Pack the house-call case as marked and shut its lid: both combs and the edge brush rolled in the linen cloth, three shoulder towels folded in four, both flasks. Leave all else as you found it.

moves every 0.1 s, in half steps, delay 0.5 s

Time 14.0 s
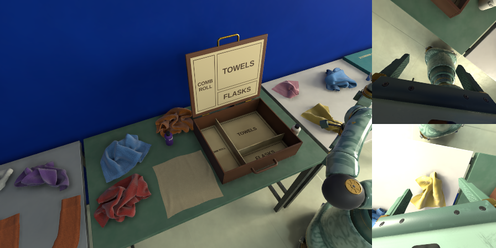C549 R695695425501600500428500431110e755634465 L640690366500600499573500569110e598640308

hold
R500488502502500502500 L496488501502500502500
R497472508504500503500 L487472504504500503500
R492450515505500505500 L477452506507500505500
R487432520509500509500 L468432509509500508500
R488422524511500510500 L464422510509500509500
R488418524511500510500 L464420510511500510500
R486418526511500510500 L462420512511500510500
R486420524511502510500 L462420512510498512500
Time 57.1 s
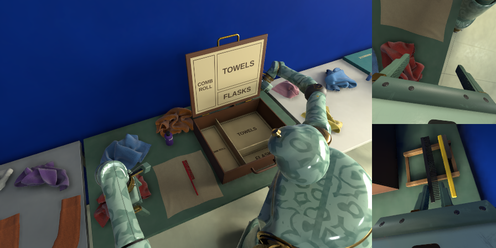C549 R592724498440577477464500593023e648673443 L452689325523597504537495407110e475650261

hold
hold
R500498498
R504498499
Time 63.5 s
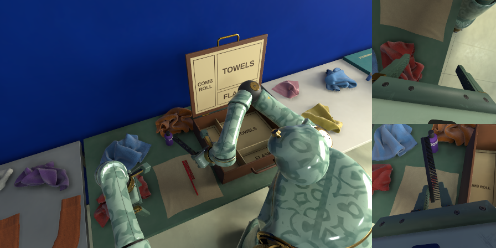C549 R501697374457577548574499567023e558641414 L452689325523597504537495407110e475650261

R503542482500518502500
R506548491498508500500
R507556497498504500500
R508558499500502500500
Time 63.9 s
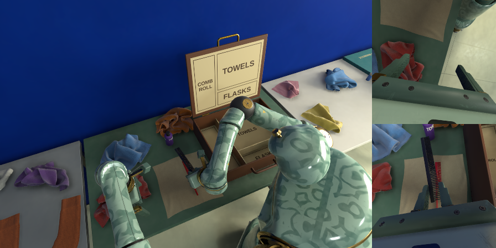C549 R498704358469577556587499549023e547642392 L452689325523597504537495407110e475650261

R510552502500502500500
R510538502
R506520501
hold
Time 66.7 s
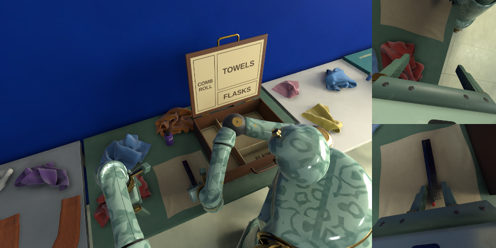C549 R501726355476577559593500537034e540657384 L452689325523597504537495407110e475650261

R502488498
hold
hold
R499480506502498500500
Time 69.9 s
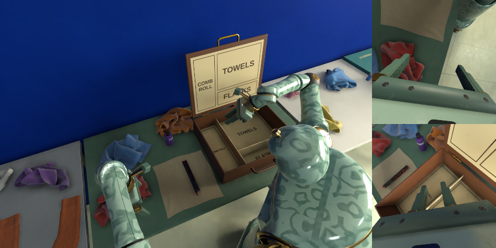C549 R541686418436576509514500599031e639661446 L452689325523597504537496407110e475650261

R594500547500494498500e555544446
R598500546498494498500e549536447
R598500546498492498500e540528452
R596500546500492498500
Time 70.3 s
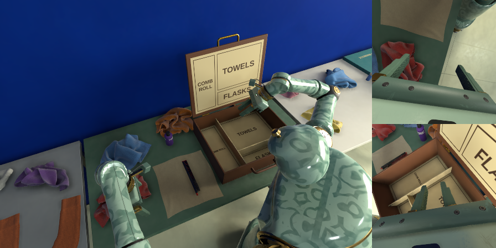C549 R559685428435576498497500600031e661672436 L452689325523597504537496407110e475650261

R592500545500494498500
R588500542498494498500
R581500541498492498500e518492477
R569500539501492496500e510490487
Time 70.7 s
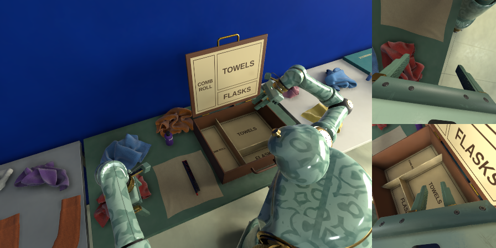C549 R579685438435576495491499600031e674681424 L452689325523597504537496407110e475650261

R558500540501494496500e505484497
R542502539498494498500
R529506545498492498500
R517514559498490498500
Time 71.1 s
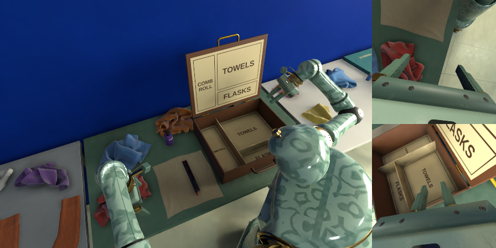C549 R599685447435576491486499599031e681684414 L452689325523597504537496407110e475650261

R506520576500490498500
R496528590500492498500
R490536602500492500500
R484542603500492500500
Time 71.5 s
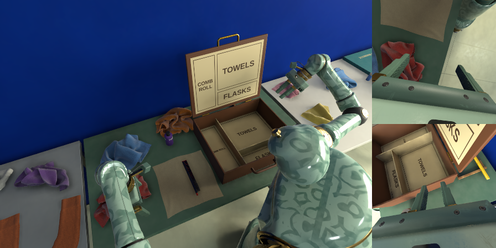C549 R612685456436576488480499598031e682681412 L452689325523597504537496407110e475650261

R480546602500492498500
R477544592502492498500
R477544579502492498500
R476542563500494498500
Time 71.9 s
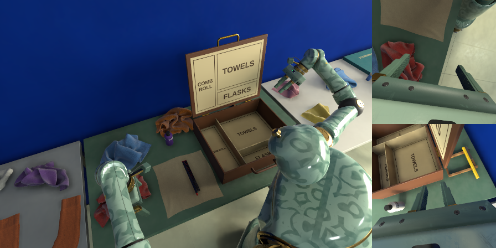C549 R614689471438576483473500596031e677674421 L452689325523597504537496407110e475650261

R470542550500498498500
R463544541
R458544536
R459540526
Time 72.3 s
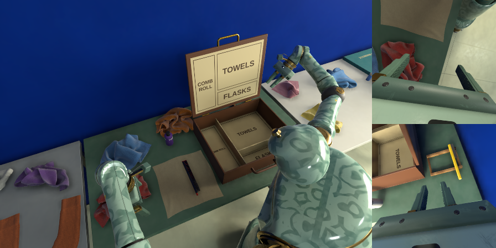C549 R610698493439576478466500594031e661670436 L452689325523597504537496407110e475650261

R463534518
R468530513e409508514
R466530509e438510506
R463534502e484514499
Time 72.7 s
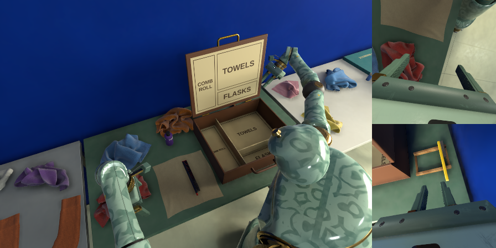C549 R605708504440576476463500593031e643670445 L452689325523597504537496407110e475650261

R472534500e498516500
R478528497e512516498
R479524495
R483518493
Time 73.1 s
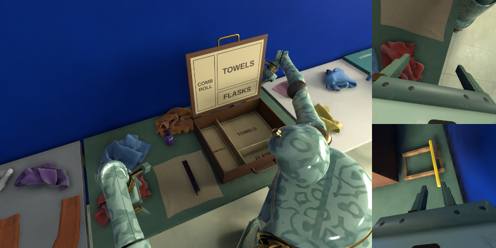C549 R597715508440576477463500593031e625672449 L452689325523597504537496407110e475650261

R487514494
R493510495
R494504497
hold
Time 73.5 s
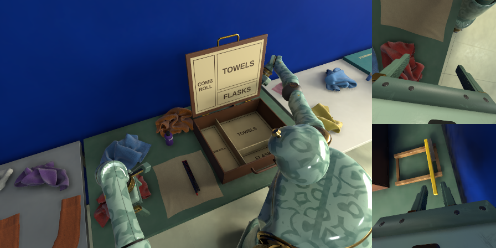C549 R590723508440577476463500593031e624676449 L452689325523597504537496407110e475650261

hold
hold
R502498498500500500493
hold
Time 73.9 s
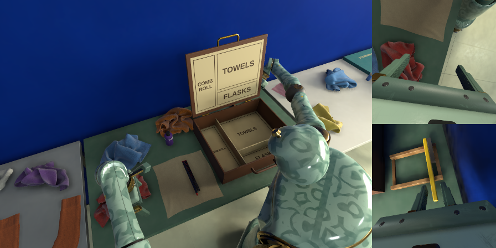C549 R587726507440577477463500593031e628678448 L452689325523597504537496407110e475650261

hold
R500498500500500500493
hold
R500500500500500500493
hold
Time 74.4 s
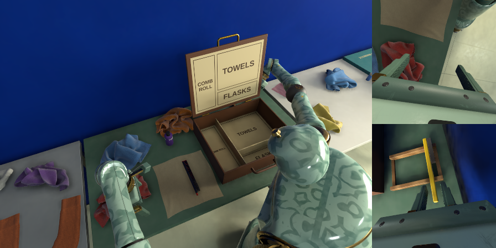C549 R587727507440577477464500593030e629678448 L452689325523597504537495407110e475650261

R500500498500500500496
hold
R502498500500500500496
hold
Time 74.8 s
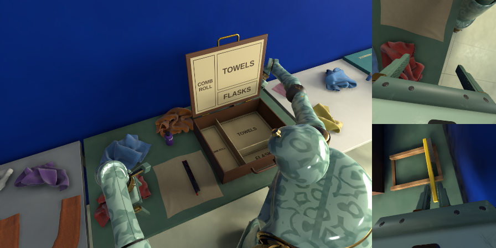C549 R587726507440577477464500593017e628678448 L452689325523597504537495407110e475650261

hold
R500500498
hold
hold
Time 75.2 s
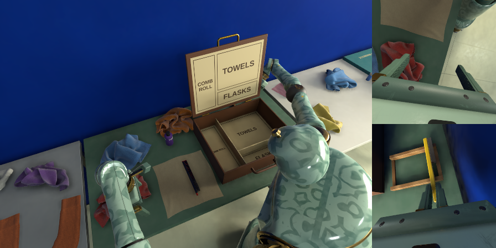C549 R587727507440577477464500593010e629678448 L452689325523597504537496407110e475650261

R502494500
R502488500
R502484498
R507480497
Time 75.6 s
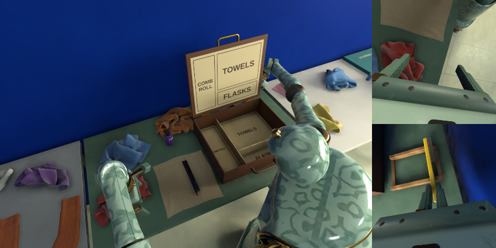C549 R587727507440577476464500593010e628678448 L452689325523597504537495407110e475650261

R513478496
R519480495
R530484493
R540484490
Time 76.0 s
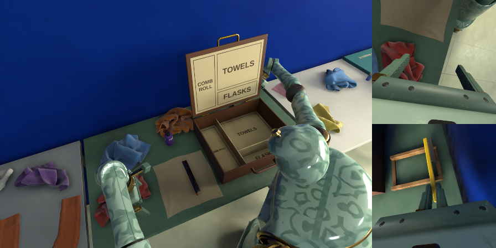C549 R587725507440577477464500593010e628677448 L452689325523597504537495407110e475650261

R540486490
R534490491
R519496495
hold
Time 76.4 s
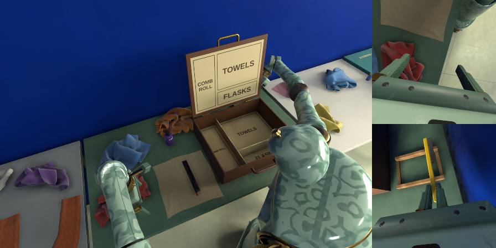C549 R590722507440577477464500593010e632675448 L452689325523597504537495407110e475650261

hold
hold
R514496502500504500500
R532492505500512500500
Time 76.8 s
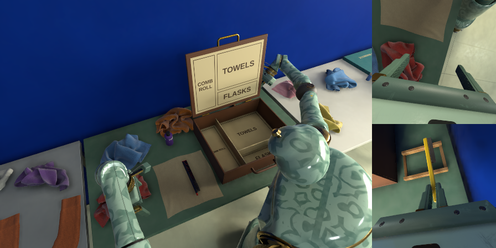C549 R597719505440577477464500593010e639674446 L452689325523597504537496407110e475650261

R550486504500520500500
R562482502500524502500
R567478499502526502500
R564476494500526500500
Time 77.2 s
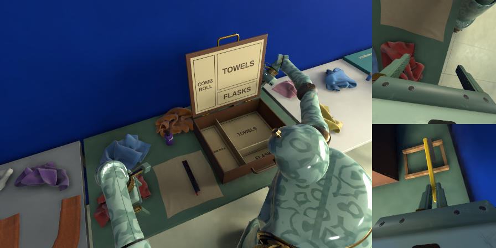C549 R598719505440577476464500593010e640674446 L452689325523597504537495407110e475650261

R557472485500526500500
R552470480500526500500
R547470475500524502500
R539468470500522502500e559492447
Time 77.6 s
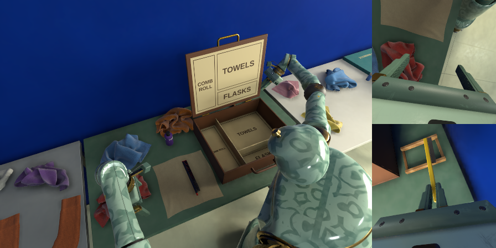C549 R608717506438577484476500597010e649673442 L452689325523597504537496407110e475650261

R535462459e551494449
R535454447498504500500e544490450
R534446437
R535442431
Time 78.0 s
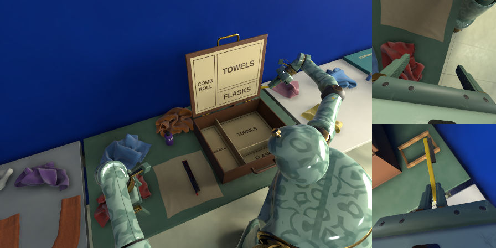C549 R620711503436577498496500600010e664668433 L452689325523597504537495407110e475650261

R536444429
R534448428
R529458434
R522468437500496500500
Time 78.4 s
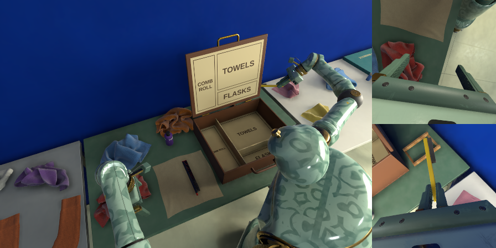C549 R628703495436577504507500600010e676666421 L452689325523597504537495407110e475650261

R503478434500490500500e519500456
R479486428500486502500
R452488419500484502500
R432490416498484500500
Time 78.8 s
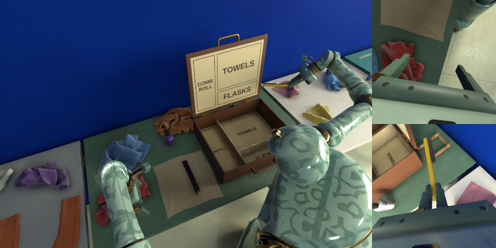C549 R635692480436577505507500600010e685662408 L452689325523597504537495407110e475650261

R417492422498484500500e506514491
R412494431498484502500e501518508
R413496448500490502500e495516519
R413498460e491512529
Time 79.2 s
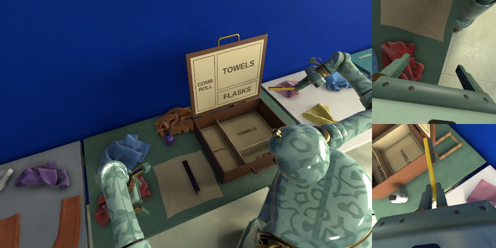C549 R636687466436577502502499600010e690662397 L452689325523597504537495407110e475650261

R412498466500500502500e488510537
R412498468500502502500e483506544
R410500469500502502500e478504551
R408502469500502500500e472500560
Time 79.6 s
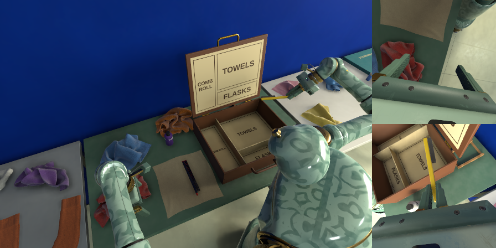C549 R619685449436577494491500600010e691664394 L452689325523597504537495407110e475650261

R408502469500504500500e465498565
R408502469
R406502469500502502500
R406502469500502502500
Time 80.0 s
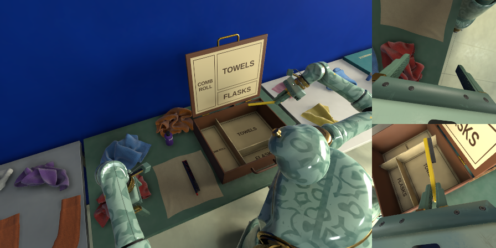C549 R601685441436577494491500600010e689666401 L452689325523597504537496407110e475650261

R408502469500504502500
R408502467500504502500
R408504467502506502500
R410504465500510502500
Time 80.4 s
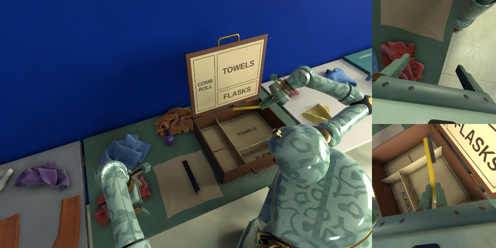C549 R581686435437577496494500600010e681665415 L452689325523597504537495407110e475650261

R411502461500518502500
R412504458500524500500e357520558
R415504452500528500500e347508542
R415504446502530500500
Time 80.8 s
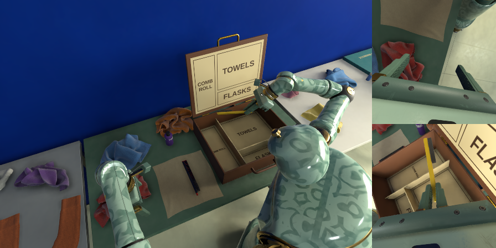C549 R561687428436577498496500600010e666666432 L452689325523597504537496407110e475650261

R420506443502528500500
R421506437500528500500
R428506434500528500500
R432506432500530500500e366446462
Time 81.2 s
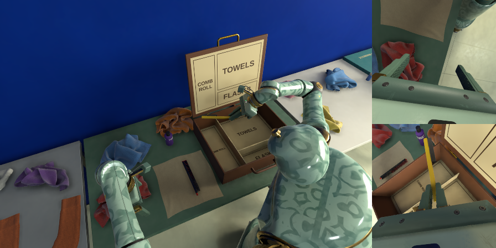C549 R542689420436577505509500600010e639671446 L452689325523597504537495407110e475650261

R438508433500530502500e385426449
R445508437502528502500e398426439
R453510438500528500500e408430431
R460514435500530500500e413436421
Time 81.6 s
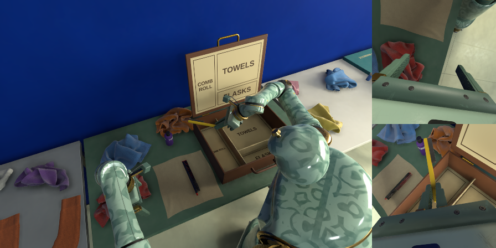C549 R525690409439577519530500595010e605669449 L452689325523597504537495407110e475650261

R465516428500530500500e416440406
R469518418500530500500e422444394
R473520413500530500500e427460389
R478524411498532502500
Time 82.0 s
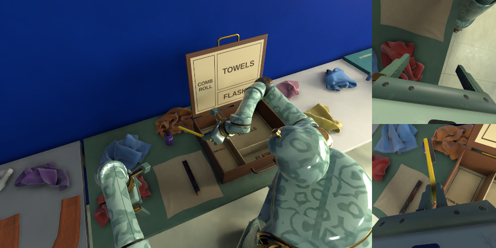C549 R511692395444576532550500587010e579656438 L452689325523597504537495407110e475650261

R483530416498532502500
R488532425500530500500
R494534438500530500500
R497536455500528502500
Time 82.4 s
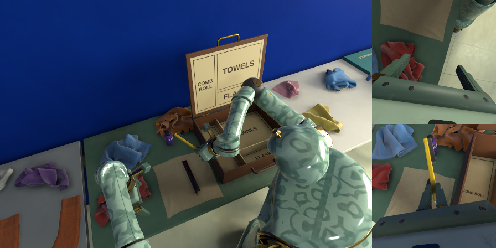C549 R503696380454577544569499573010e561643419 L452689325523597504537495407110e475650261

R500542476500522502500
R504546490498512500500
R504554499498508500500
R506558501
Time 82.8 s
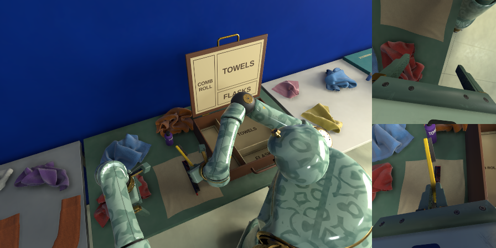C549 R499702362466577554584499554010e547643395 L452689325523597504537495407110e475650261

R506554501500502500500
R506540501500502500500
R504520501
R502504500
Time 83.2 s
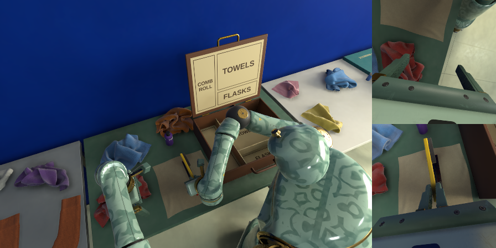C549 R498711356475577559592500539010e543649386 L452689325523597504537496407110e475650261

hold
hold
R502508500
R504516501
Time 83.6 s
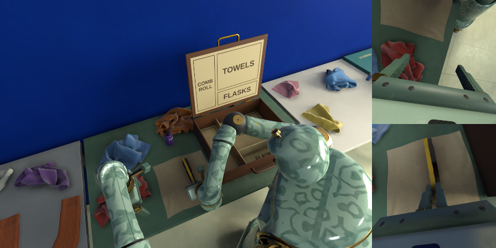C549 R499722356477577560593500537010e541657385 L452689325523597504537496407110e475650261

R504512501
hold
hold
R500498500500500500512
hold
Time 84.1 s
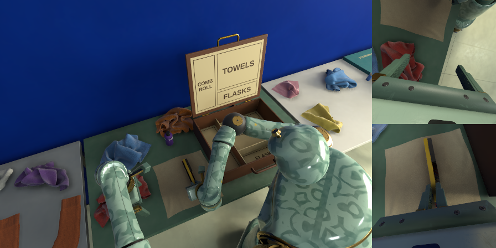C549 R499724356477577560593500537010e540658385 L452689325523597504537496407110e475650261

hold
hold
hold
hold
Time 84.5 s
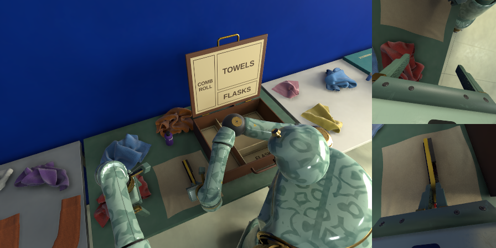C549 R500726356477577560593500537010e540659385 L452689325523597504537496407110e475650261

R503490496
R505482495500500500504
R505470493
R506464491
R506460489500500500503
R506460489500500500504
R505468493
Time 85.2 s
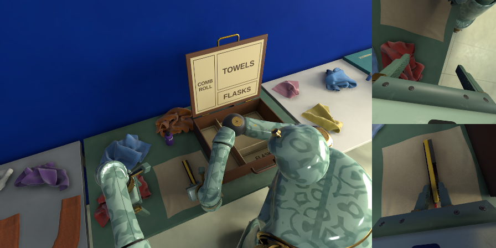C549 R500725356477577560593500537022e540658385 L452689325523597504537495407110e475650261

R503476494
R503488496
R502496498
hold
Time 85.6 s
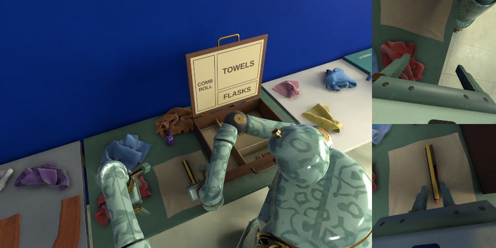C549 R501718354477577560593500537029e541653384 L452689325523597504537495407110e475650261

hold
R502484512500494500500 L502498500500500500497
R502468527502486500500 L502498500500500500492
R505452543500476500500e528458555 L504498503
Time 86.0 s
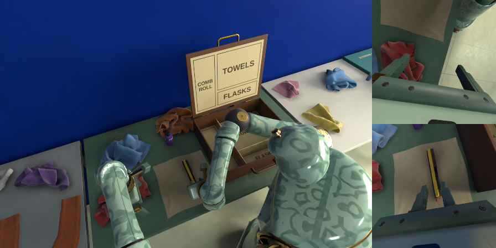C549 R501713353477577560593500537030e542650383 L452689325523597504537495407110e475650261

R508442554500470500500e539450571 L506500503500500500494
R509440558500468500500e549452577 L509500506
R512446555500468500500e552464579 L509502508500500500494
R514454553500468500500 L509502509
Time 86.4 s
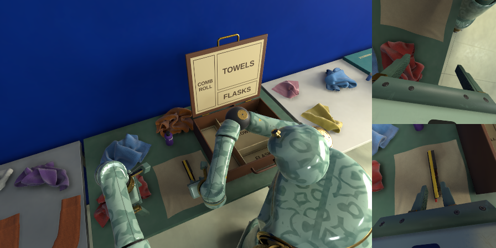C549 R501711355475577559592500540030e542649385 L452689325523597504537495407102e475650261

R516462551502468500507 L510502512500500500492
R520468552502468502500 L518502515502500498500
R522474550502468502515 L525508520505500495493
R522478552504470503500 L533512532505500493500
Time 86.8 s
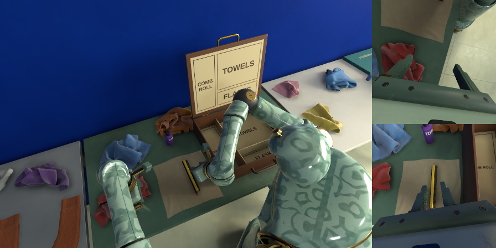C549 R503699366462577552581500559030e550639399 L453689326523597504537495407090e475650261

R524482552503470505508 L540516541505500493492
R528482553501468504500 L549520546505500493500
R530484551501468504508 L555522549505500493492
R531486545501468504500 L560526554505500493500
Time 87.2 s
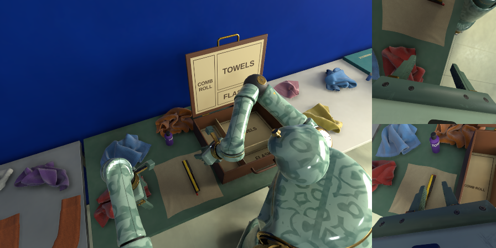C549 R506691377450576541564501577045e563635416 L456690329524597505537496407075e475650262

R532488540503468505508 L560526554507498493492
R531488531503468505500 L561526550507498493500
R531490523503470505508 L559526548505500493496e498514526
R530492515501474504500 L556528543505500495500e498514528
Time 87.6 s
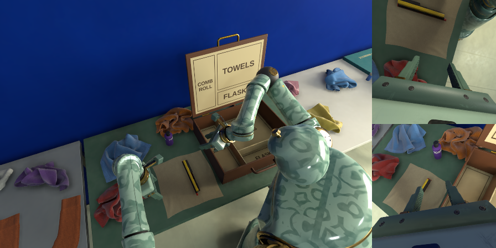C549 R512687388439574529544501590061e579638432 L465694338529595509537497407059e474653265

R529492509499476504507 L554528541503500494497e500514528
R527492506499478504500 L555528539503500494500
R529492507499478504508 L557528537503500494497
R527494506499478504500 L557530537503500494500
